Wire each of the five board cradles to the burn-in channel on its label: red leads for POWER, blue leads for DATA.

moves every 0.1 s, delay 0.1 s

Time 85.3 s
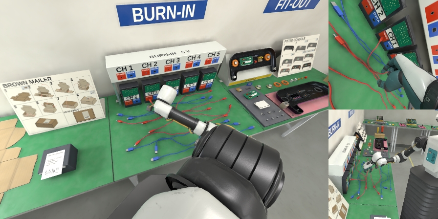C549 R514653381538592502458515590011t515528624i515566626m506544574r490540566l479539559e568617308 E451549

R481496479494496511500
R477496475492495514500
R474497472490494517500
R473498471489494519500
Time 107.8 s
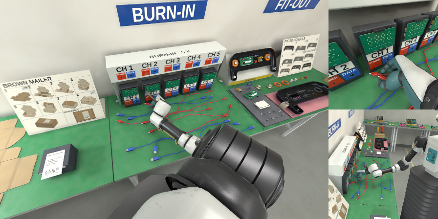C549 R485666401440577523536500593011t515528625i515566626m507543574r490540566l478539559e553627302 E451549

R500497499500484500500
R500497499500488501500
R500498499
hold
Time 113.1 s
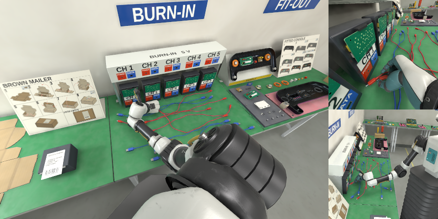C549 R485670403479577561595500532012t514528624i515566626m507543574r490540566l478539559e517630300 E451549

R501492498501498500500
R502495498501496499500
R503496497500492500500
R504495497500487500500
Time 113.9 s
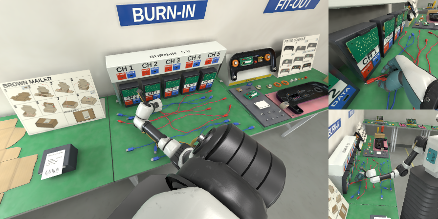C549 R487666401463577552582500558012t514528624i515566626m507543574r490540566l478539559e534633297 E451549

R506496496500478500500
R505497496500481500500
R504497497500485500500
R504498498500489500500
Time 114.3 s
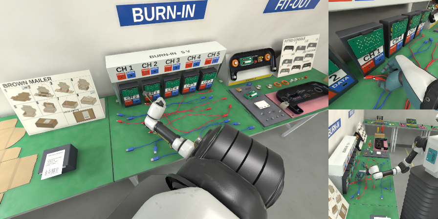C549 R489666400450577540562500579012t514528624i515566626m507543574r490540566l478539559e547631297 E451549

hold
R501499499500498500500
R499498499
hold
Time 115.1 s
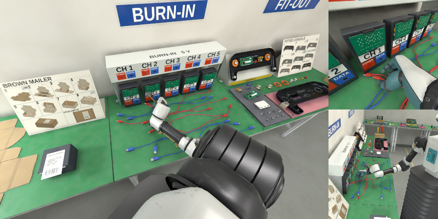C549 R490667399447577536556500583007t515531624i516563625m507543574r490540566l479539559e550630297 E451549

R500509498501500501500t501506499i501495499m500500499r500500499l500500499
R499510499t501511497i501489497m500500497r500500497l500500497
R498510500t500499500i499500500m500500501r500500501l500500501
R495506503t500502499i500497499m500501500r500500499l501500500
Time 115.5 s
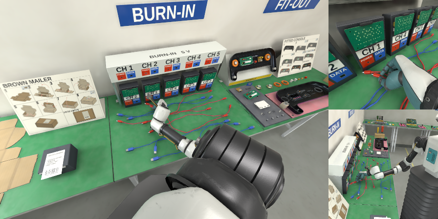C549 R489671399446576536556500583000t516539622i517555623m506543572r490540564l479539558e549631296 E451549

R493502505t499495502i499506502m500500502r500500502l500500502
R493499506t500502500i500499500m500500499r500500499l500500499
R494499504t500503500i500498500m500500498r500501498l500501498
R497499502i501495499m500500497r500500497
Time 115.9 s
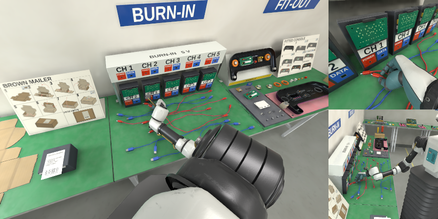C549 R487672401446576536556500583000t515537623i516557624m507544572r490540564l479539558e545631297 E451549

Ri500497499m500500497r500500497l501500498
Rt500503499i500497499m500500497r500500497l500500498
Rt500504499m500500497r500500497l500500498
Rm500500497l500501498
Rr500501498
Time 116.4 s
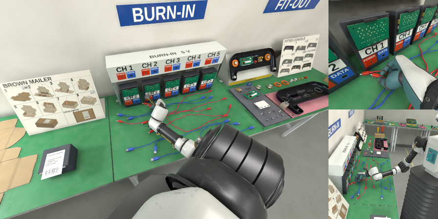C549 R487672401446576536556500583000t516538623i516556624m507544567r490541559l479540554e545631297 E451549

Rl500501499
Rr500501499
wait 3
Rt500502499m500500501r500500501l501499501
Rt500498500i500502500m500500502r500500502l501498502
Rt499494501i499506501r500497504l500499503
Rt499493501i499507501m500498505r500499506
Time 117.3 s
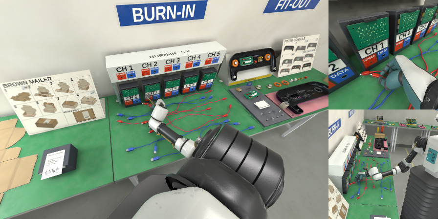C549 R487672401446576536556500583000t516536623i516558624m507544568r490540561l479539555e545631297 E451549

Rt499493501i499507501l500500502
Rt499493501i499505501l500500502
Rt499494501m499501502
Rl500500502
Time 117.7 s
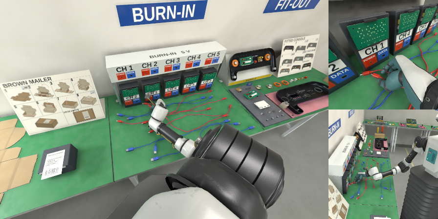C549 R487672401446576536556500583007t515530624i515564625m506542573r490540566l478540558e545631297 E451549

R498499500t499496501m500501501
R497499501m500501501
R495499501500499500500t499497501
R494499502500498500500i500499500
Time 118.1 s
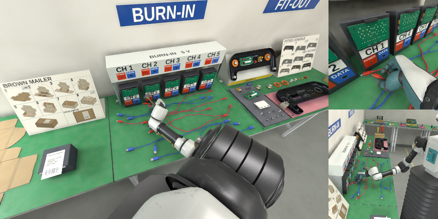C549 R486672402446576536555500583010t515529624i515565626m506543574r490540566l478539559e544631298 E451549

R493500502500498500500t499498501
R493500503500498500500
R494500502t499499501i500499500
R495500502500499500500t499499500
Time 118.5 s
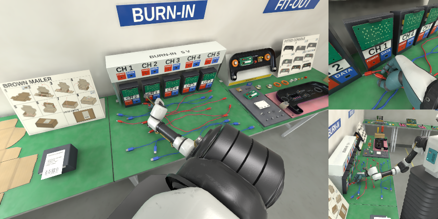C549 R484671403445576534553500585010t515528625i515564626m506543574r490540566l478539559e543631299 E451549

R496501501t499500500
hold
hold
Rt500507500i501494500
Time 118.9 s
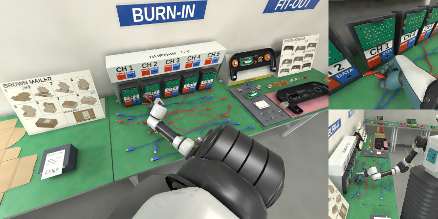C549 R484672403445576534552500585010t515529625i515564626m506543574r490540566l478539559e542631299 E451549

hold
Rt500508499i500494500
Rt500509499i501494500
Rt499506499i500498500
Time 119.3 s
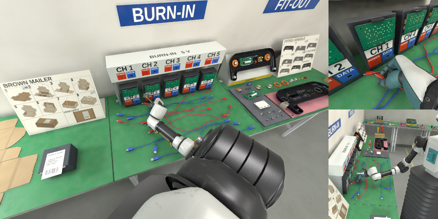C549 R484672403445576534552500585003t516533626i516558626m506544574r490540566l478539559e542631299 E451549

Rt500512497i502491497m500500499
Rt501519494i503483494m500500497r500500497l501500498
R498500500t501524492i503479492
Rm500500497r500500497l501500497
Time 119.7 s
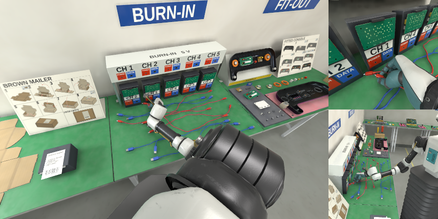C549 R484672403445576534553500585001t516534626i517556626m506544572r490540563l479539558e542631299 E451549

Rm500500497r500500497
Rm500500497l500500498
Rm500500497r500500497l500500498
hold
Rm500500497r500501497l500501498
hold
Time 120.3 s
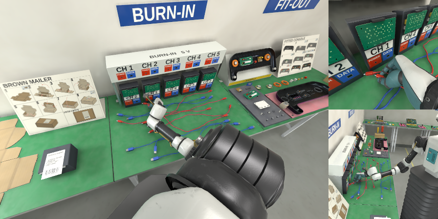C549 R484672403445576534553500585000t516535626i516556626m506544566r491541558l479540553e542631299 E451549

Rm500500497l500501498
R500496498r499501498l500501498
R502489495500501499500
R505479491500505500500t501520493i503482493m500501498r499501499l500501499
R510470487500510500500t501515496i502487496r500502499
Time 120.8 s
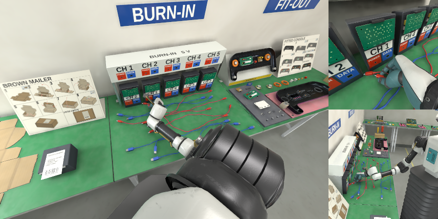C549 R484669402446577534554500584000t514535625i516556626m506544564r490542556l478541551e544631297 E451549

R518465486500515500500t502513496i502489496m500501499
R527465488500519500500t502514495i502486495r500501500
R535473495500521500500t502516495i502484495
R540482502500523500500t503518494i503482494
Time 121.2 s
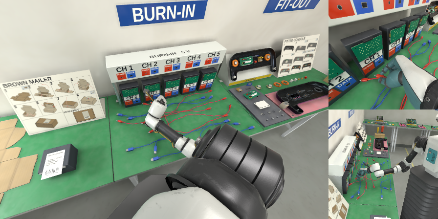C549 R493657398454576545570500571000t513536625i516557627m506545562r490543556l478542551e549630297 E451549

R542493511500523499500t503519494i503481493
R541503518500523499500t504521493i504479492
R536510523500522499500t504519494i503481493
R527515525500519500500t504517494i499483493
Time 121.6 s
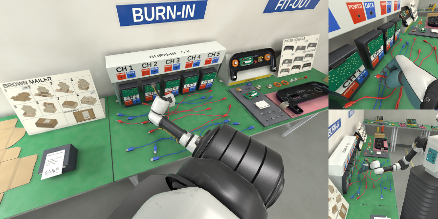C549 R510656403470577557589500546000t512538625i525555627m506545562r490543556l478542551e551628302 E451549

R519516524501513500500t508516495i494481492
R511514521501507500500t511518494
R505509513t511520493i501479491
R501503506
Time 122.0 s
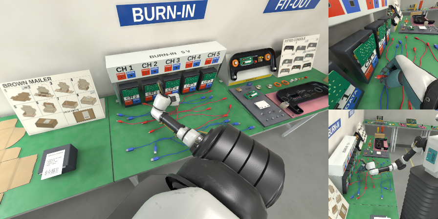C549 R517662412479576561595500532000t513537625i517557627m506545562r490543556l478542551e545626307 E451549

Rt506519493i500481492
Rt506513496i493487495
Rt507511497i494489496
Rt507511497m500500501
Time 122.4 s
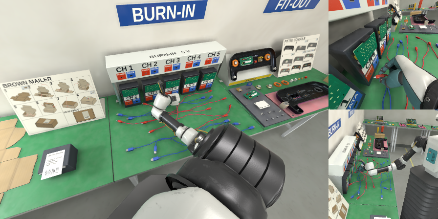C549 R517663413479576561595500532000t514536625i517558627m506545562r490543556l478542551e545626307 E451549

Rt503512497i501487496
hold
hold
R500499500501496500500
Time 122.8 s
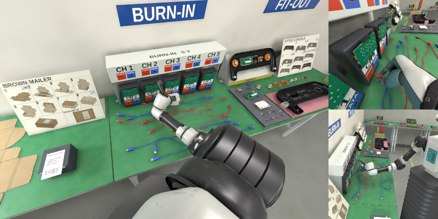C549 R517663413479576561595500532001t517536626i516558627m506545563r490543556l478542551e545626307 E451549

R500499501501493500500t500512496i502487496r500500501l500499501
R501499501502492500500
R500499502502492500500
R499499503502494500500
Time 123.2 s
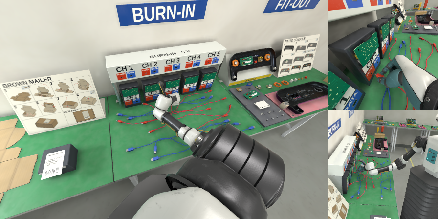C549 R517663414474575561592499540001t516536626i516558627m506545563r490543557l478541552e549626306 E451549

R498498505
R497498506
R497498507
R497499506500503500500
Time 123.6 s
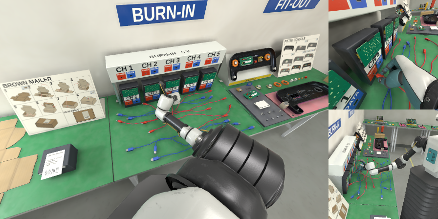C549 R516663416472574561590499543001t516536625i516558627m506545563r490543557l478541552e548625308 E451549

R497498505500505500500
R496498504t502513496i503485495
Rt503515495i503483494r500500499l501501499
Rt504516495i503481493
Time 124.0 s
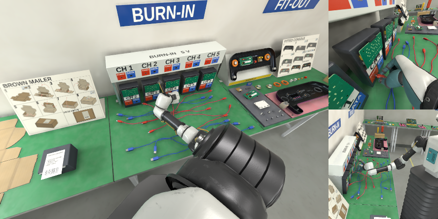C549 R516664418475575562592499539000t513537625i516558627m506545563r490543557l478541552e545626309 E451549

Rt504518494i503479492m500500499
Rt505520493i504478491
R497498501t506525490i505473488
R498498500500498501500i505472488
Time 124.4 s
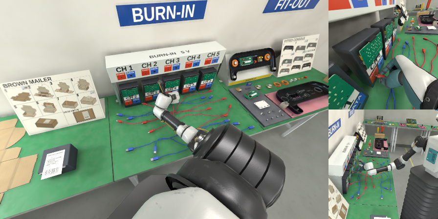C549 R516664418475575562592499539000t512537625i516558627m506545563r490543556l478542551e545626309 E451549

R498498501500500501500t506525490
R497498502501503500500
R496498503501504500500
R495498504
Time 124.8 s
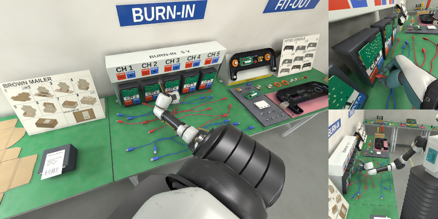C549 R516663418476575562593499537000t511538625i516558627m506545562r490543556l478542551e543626309 E451549

R496499504500499501500
Rt509524490
hold
hold
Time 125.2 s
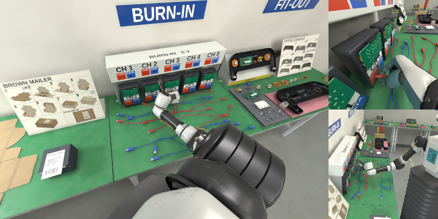C549 R516663419476575562593499537000t510538624i516558627m506545562r490543556l478542551e543625310 E451549

hold
R497498500501497500500
R498497499501496500500t510523491
R498498501500500500500
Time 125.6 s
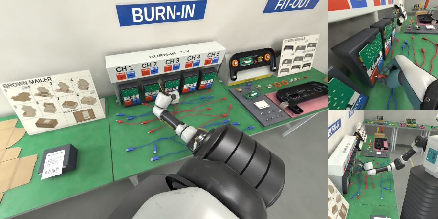C549 R517663419475574562592499538000t511538624i517558627m506545562r490543556l478542551e545625309 E451549

R496498503500504500500
R495498505
R495498505500499501500
hold
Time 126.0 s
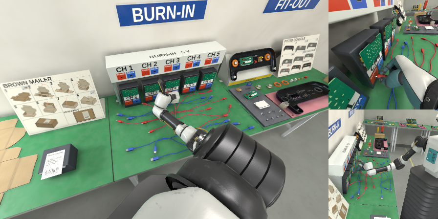C549 R517663419477575562593499536000t511539624i517558627m506545562r490543556l478542551e543625310 E451549

Rt511523491
R495499504
hold
hold
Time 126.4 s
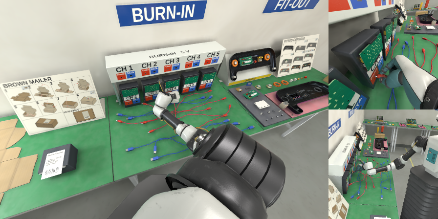C549 R516663419476575562593499537000t511538624i517558627m506545562r490543556l478542551e543625311 E451549

hold
R494499503
R493499502
R491499501
R491499501
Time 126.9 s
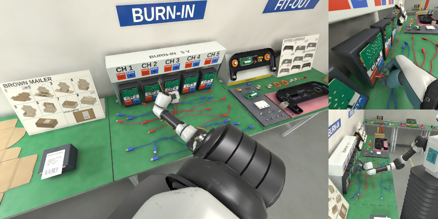C549 R516663419476575562593499537000t512538624i516558627m506545562r490543556l478542551e543625310 E451549

hold
hold
hold
hold
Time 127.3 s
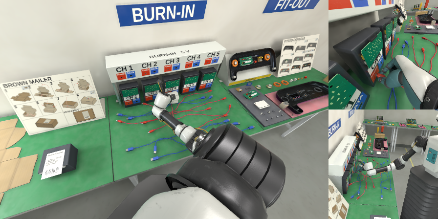C549 R515664419476575562593499537000t515538625i516558627m506545562r490543556l478542551e543626310 E451549

R494497504t508530487i507465482
R494497505t508531486i507464481
R494496506
R494496506t507533485
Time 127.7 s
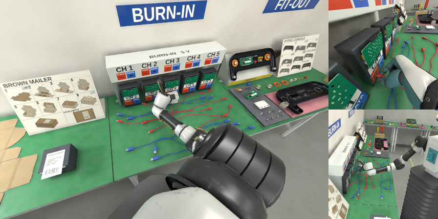C549 R515664419476575562593499537000t515537625i516557627m506545562r490543556l478542551e542626310 E451549

hold
hold
hold
R494498506t507535483i508462479
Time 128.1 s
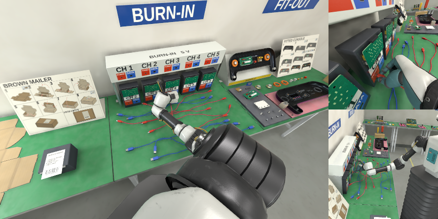C549 R515663419476575562593499537000t515537625i516557627m506545562r490543556l478542551e542625311 E451549

R493498507t507536482
R493498508t505537481
R493498508
hold
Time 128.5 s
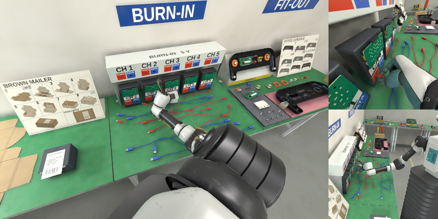C549 R515663420476575561593499536000t513538625i516558627m506545562r490543556l478542551e541625312 E451549

R492497507
R492497506
hold
hold
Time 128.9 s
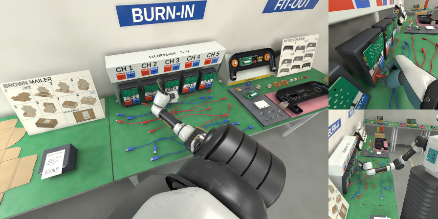C549 R515663420477575562593499536000t511539624i515559627m506545562r490543556l478542551e540625312 E451549

R491497505
R490497505
R489497505
R489497505
hold
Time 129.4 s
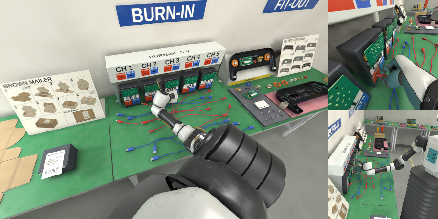C549 R514663420477575562593499536000t511541623i515561627m506545562r490543556l478542551e540625311 E451549

R490497506
hold
hold
R493498503
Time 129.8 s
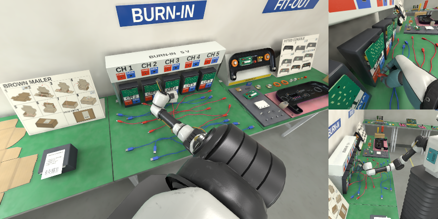C549 R514663420477575562593499536000t511542623i515562628m506545562r490543556l478542551e539625312 E451549

R496498501t506525489i506466486
R499498500t502509497i502488497
R500498498t499499500i500501500
R500499498t499497500i499503500
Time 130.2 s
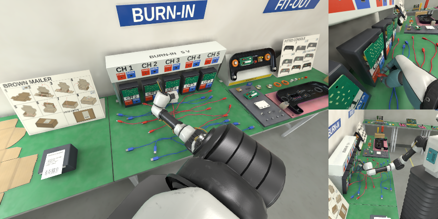C549 R515663419476575562593499537000t511540624i515563628m506545562r490543556l478542551e543625310 E451549

R500499499501499500500t499496499i499504499
R500499499504500501500t502488500i500506498m500499505r500498503l500498504
R501500497507501503500t503490501i500504498m500499504r500497504l500499503
R501501496510502504500t503494501i500500499m500499507r500498506l501498505
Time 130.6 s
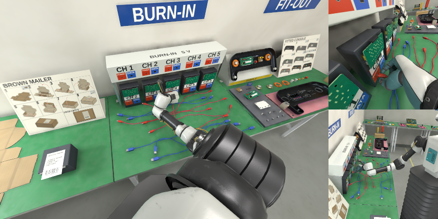C549 R515663418475571565593499537011t513530624i515569626m506544566r490541559l478541554e544626308 E451549

R501501496512502504500i500497500m500500504l500500503
R501501496513502505500t501499500i500497500m500501504l500500503
R501501496512503505500m500500502r500500502l500500502
R501501497511503504500m500500502r500500502
